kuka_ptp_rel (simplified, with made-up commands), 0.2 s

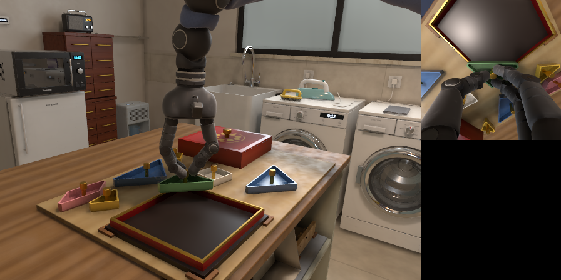R joints 114 16 -114 99 -69 19 132, 761 25 98, 2 1 -100, 76 65 2, 3, tips 0 -13 176, 15 13 178, -15 11 178. Torso joints 621. Camera 398 580 352, 47 -84 -28, -87 -49 3

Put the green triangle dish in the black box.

PTP_REL {A1 -0.20, A2 -0.63, A3 0.20, A4 0.23, A5 -0.50, A6 -0.73, A7 2.47}
GRIP(0.5)
